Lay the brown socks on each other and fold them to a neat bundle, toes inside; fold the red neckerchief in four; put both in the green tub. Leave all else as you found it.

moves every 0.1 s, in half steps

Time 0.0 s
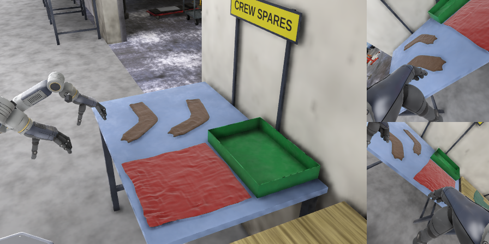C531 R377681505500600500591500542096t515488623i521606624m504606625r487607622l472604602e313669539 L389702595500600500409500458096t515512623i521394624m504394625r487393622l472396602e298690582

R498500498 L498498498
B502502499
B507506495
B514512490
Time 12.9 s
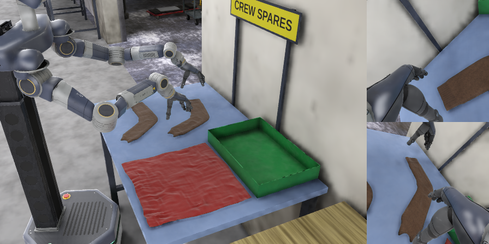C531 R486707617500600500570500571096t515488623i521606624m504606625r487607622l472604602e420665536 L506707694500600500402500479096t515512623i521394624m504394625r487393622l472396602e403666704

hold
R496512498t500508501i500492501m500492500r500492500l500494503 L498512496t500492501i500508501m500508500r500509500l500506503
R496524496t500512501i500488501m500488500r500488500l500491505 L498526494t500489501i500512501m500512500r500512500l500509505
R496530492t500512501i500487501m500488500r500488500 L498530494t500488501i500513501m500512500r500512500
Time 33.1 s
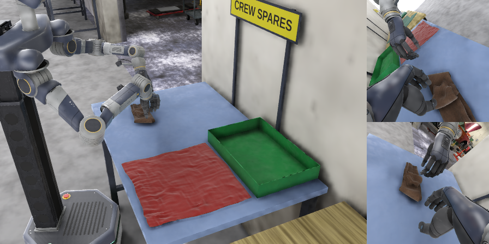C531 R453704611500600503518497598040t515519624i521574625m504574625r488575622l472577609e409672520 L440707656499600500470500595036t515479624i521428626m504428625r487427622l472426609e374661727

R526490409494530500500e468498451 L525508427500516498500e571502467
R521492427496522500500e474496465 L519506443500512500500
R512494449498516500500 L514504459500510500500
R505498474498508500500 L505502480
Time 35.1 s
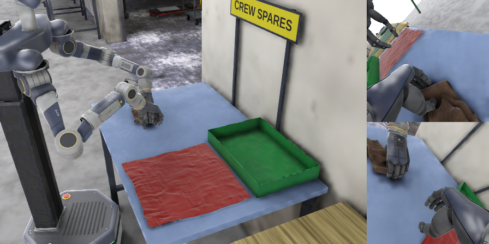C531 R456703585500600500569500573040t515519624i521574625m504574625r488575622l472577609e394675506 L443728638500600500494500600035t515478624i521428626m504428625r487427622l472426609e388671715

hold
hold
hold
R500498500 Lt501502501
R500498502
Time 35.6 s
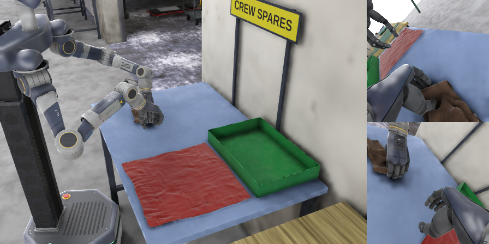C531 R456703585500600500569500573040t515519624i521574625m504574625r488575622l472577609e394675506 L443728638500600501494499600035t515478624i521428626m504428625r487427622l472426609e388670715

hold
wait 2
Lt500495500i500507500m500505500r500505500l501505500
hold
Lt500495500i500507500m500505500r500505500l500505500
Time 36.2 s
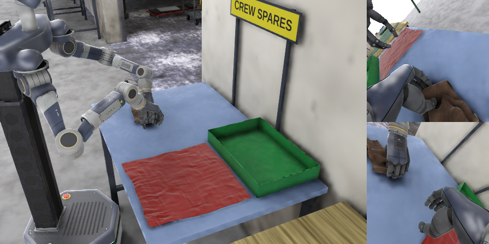C531 R456703585500600500569500573040t515519624i521574625m504574625r488575622l472577609e394675507 L443728638500600501494499600029t515477625i521433626m504431625r487431622l473429609e388670715

Lt500494500i500507500m500505500r500505500l500505500
Lt500499499i500507499m500505500r500505500l500505500
Li500507499m500505500r500505500l500505500
Li500507500m500505500r500505500l500505500
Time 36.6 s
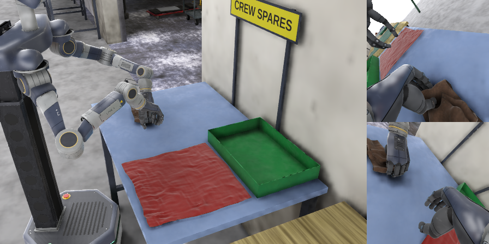C531 R456703585500600500569500573040t515519624i521574625m504574625r488575622l472577609e394675507 L443728638500600501494499600022t515476624i521441625m504437625r487437622l472435609e388670715

Lm500505500r500505500l500505500
Lt500500501i500505500m500505500r500505500l500505500
Li500507499m500505500r500505500l500505500
Li500507499m500505500r500505500l500505500
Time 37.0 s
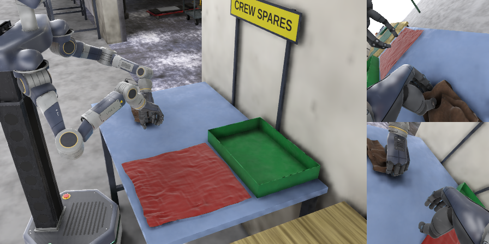C531 R456703585500600500569500573040t515519624i521574625m504574625r488575622l472577609e394675507 L443728638500600501494499600017t515477624i521447626m504443625r487442622l472441609e388670715

Lm500505500r500505500l500506500
Li500505499m500505500r500506500l500506500
Lm500506500r500506500l500506500
Lm500506500r500506500l501505500
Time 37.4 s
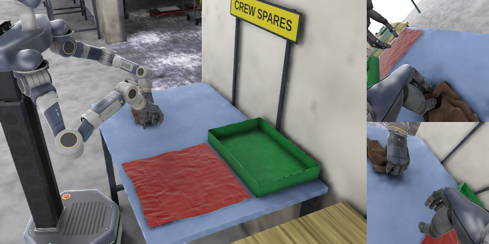C531 R456703585500600500569500573040t515519624i521574625m504574625r488575622l472577609e394675507 L443728638500600501494499600012t515477625i521453625m504448626r487449622l472448609e388670715

Lt500489498i500502499m500502498
Lt502474493i499509496m500505496
Lt504462486i498516492m501508494
R498500498500502500500 L496494502t504462484i498517491m501509495
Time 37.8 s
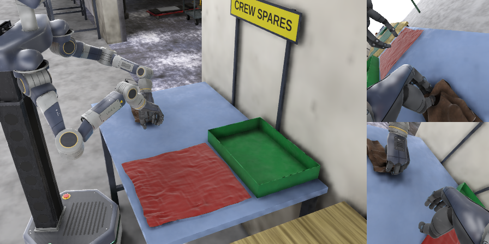C531 R456703585500600500569500573040t515519624i521574625m504574625r488575622l472577609e394675507 L443728638500600501494499600003t515471624i521454624m504451624r487452622l473451609e388670715

R498500494500506500500 L494470508498498500500
R495498488500514500500e494498494 L491448522496494500500i497520490m501510496
R493498482500524500500e490502492 L486432539492490498500t505466484
R493500476500530500500e486508495 L480432555486486499500t505466484m501511495e442488539
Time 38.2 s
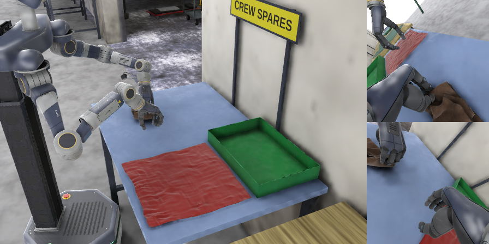C531 R456703583500600500574500567040t515519624i521574625m504574625r488575622l472577609e392676505 L443720642500600499491501600001t515467623i521452625m505451625r487453622l473451609e383668720

R493500474500532500500 L477442567482482499500t505465484m499512494e422498538
R493500472500536500500 L473462575480480497500e405514526
R495500472500536500500 L472484579478480495500e396530513
R495502472498536500500 L473500577478480495500m497513493e400536498
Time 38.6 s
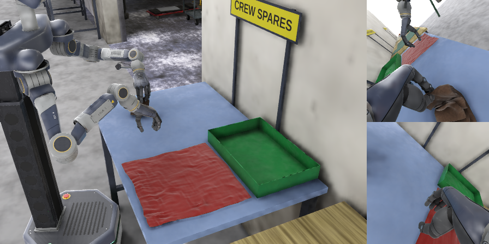C531 R455703576500600501591500542040t515519624i521574625m504574625r488575622l472577609e388678505 L437709659505598483475518595000t515467623i522453625m508450626r487453622l473451609e362671726

R493502472498536500500 L475514573480480495500t505465484e411538488
R493500472500534500500 L477528567484482495500e423536479
R495500474500530500500 L479538561484484495500m498513493e435536473
R497502478498524500500 L482540547488486495500
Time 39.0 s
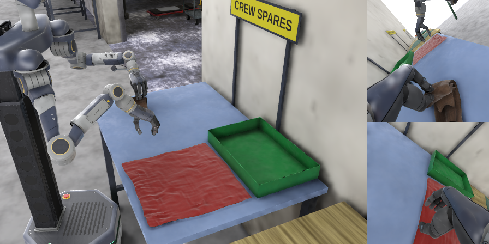C531 R454703571500600501598500520040t515519624i521574625m504574625r488575622l472577609e386681505 L433713672512595471464531588000t514466624i522452625m507450627r487453622l473451609e343679721

R497502486498518500500 L489540529492490496500
R498500492500510500500 L495530512496496498500t506465483
L496514502
hold
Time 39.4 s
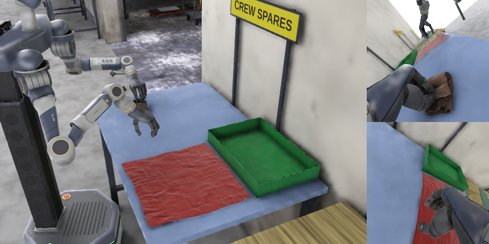C531 R454703568500600500600500509040t515519624i521574625m504574625r488575622l472577609e386682506 L431721677516593466460538584000t513465623i522452625m502452626r487453622l473451609e339683717

hold
hold
hold
hold
L500500500500498500500t506466484
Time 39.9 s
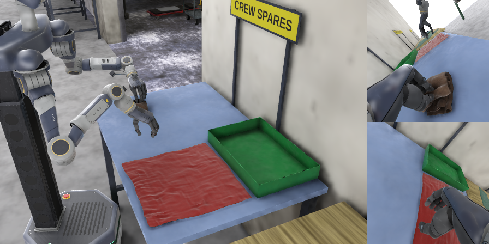C531 R454703568500600500600500509040t515519624i521574625m504574625r488575622l472577609e386682506 L431721677516593466460537584000t513465623i522453625m502452626r487453622l473451609e339683718

Lt505475490i498511495m502504496r500494501l498494501
Lt503496499i499491501m501488500r499486501l497486501
Lt502514501i499476501m501476500r499478500l499474500
Lt502519501i500474500m500475500r500477500l501478499
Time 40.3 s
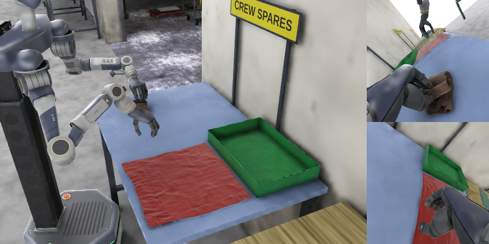C531 R454703568500600500600500509040t515519624i521574625m504574625r488575622l472577609e386682506 L431721677516593466459537583016t514469623i521439626m503436626r486436623l470433610e339683717

L498498498t502521501i499478498m502482499r501486499
Lt501509500i499491499m501493499r501492499l502494499
Li499498500
Lt500499500
Lm500501500
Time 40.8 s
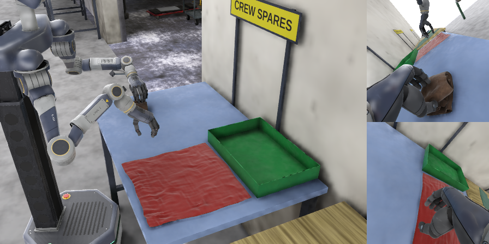C531 R454703568500600500600500509040t515519624i521574625m504574625r488575622l472577609e386682506 L431721677516593466459537583042t516482624i521425625m504425625r487425621l473423609e339683717

hold
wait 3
Ri500501500m500501500l500501500 L496478506504496502500
L495454512508488504500
L494438510510480506500e483464523
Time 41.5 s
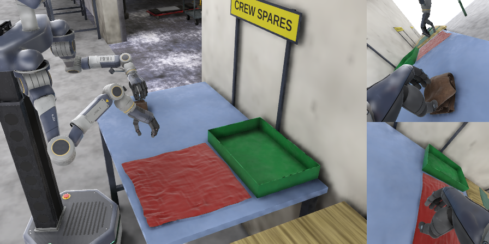C531 R454703568500600500600500509041t515519624i521575625m504575625r488575622l472577609e386682506 L431716679516594470455534583042t516482624i521425625m504425625r487425621l473423609e337681719

R496498498 L498436504510476508500e487458529
R496498498500502500500 L509456488510472508500
L519478471510470508500
R500500498 L524490461508470508500
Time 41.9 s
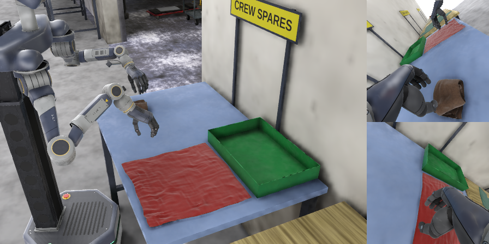C531 R453703568500600500600500508041t515519624i521575625m504575625r488575622l472578609e386682506 L432707678516597480439525575042t516482624i521425625m504425625r487425621l473423609e336674724

R500500496500502500500 L524492459508468508500
L524492459508468508500
L524494459506468508500
R498500498500502498500 L524494459504468510500e562490507
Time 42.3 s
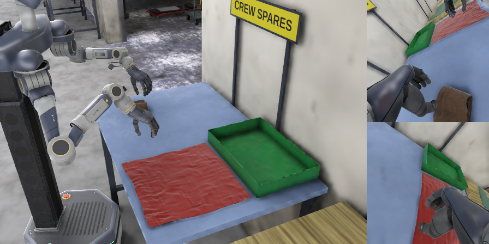C531 R454703568500600500600500507041t515519624i521575625m504575625r488575622l472578609e386682506 L439706669512599491420515558042t516482624i521425625m504425625r487425621l473423609e346670727

R498500498 L526492461504468510500
R498500498500502500500 L526494463506468510500
L524494461504468510500
L524494463504468510500
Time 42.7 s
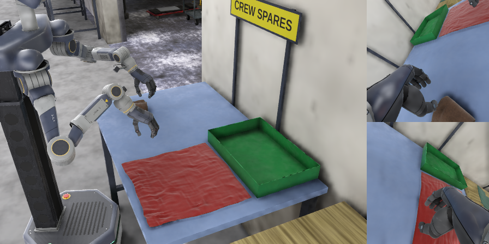C531 R454704568500600500600500506041t515519624i521575625m504575625r488575622l472578609e385682506 L444704660506600497408506537042t516482624i521425625m504425625r487425621l473423609e362671726

L524494465502470508500
L519494473502476506500
R496498498 L511496481502484506500
R496498500500502500500 L504498492
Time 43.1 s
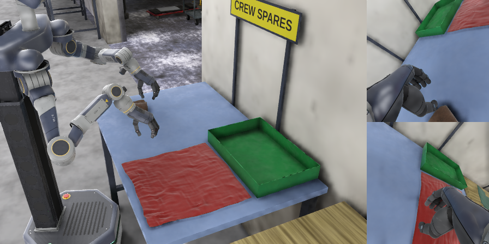C531 R454703568500600500600500506041t515519624i521575625m504575625r488575622l472578609e385682506 L449703654500600500402500520042t516482624i521425625m504425625r487425621l473423609e377671721

L500498498500498500500
L498500500
hold
hold
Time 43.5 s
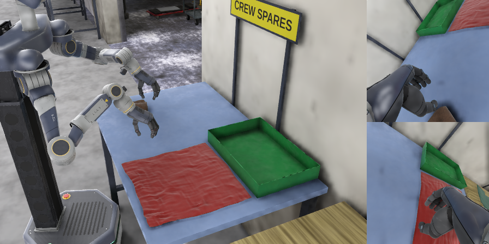C531 R453703568500600500600500505041t515519624i521575625m504575625r488575622l472578609e385682506 L449704654500600500402500519042t516482624i521425625m504425625r487425621l473423609e377671721

B501496502
B502489504
B503481507
B504474510
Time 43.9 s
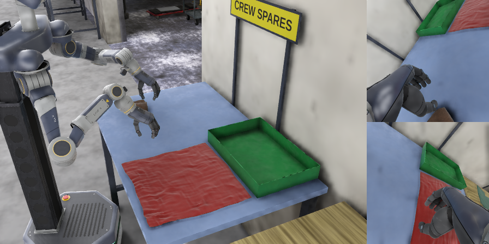C531 R455703566500600499600500506041t515519624i521575625m504575625r488575622l472578609e388682503 L449704652500600500402500518042t516482624i521425625m504425625r487425621l473423609e377671717

B506467513
B508460515
B509454517
B510449520
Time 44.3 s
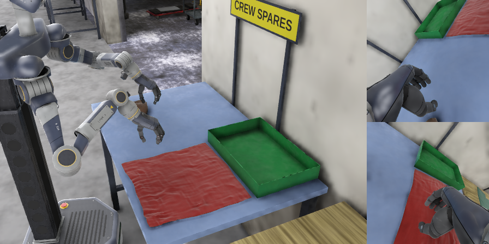C531 R460703556500600500600500510041t515519624i521575625m504575625r488575622l472578609e397682488 L451704642500600500401500514042t516482624i521425625m504425625r487425621l473423609e376671702

B511445522
B511441523
B512437524
B513434525
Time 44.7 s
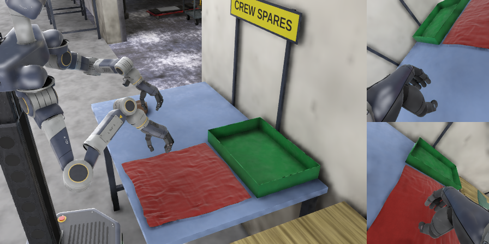C531 R469703539500600500599500517041t515519624i521575625m504575625r488575622l472578609e412682467 L455704625500600500400500507042t516482624i521425625m504425625r487425621l473423609e376671679

R500500496 B513433526
B513432527
B514432527
B514432526
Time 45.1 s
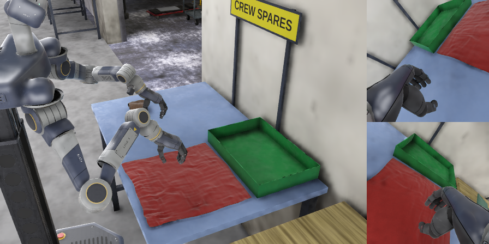C531 R484703518500600500597500526041t515519624i521575625m504575625r488575622l472578609e431682444 L462704602500600500400500498042t516482624i521425625m504425625r487425621l473423609e377671652

B513434525
B512437525
B512440524
B511444522
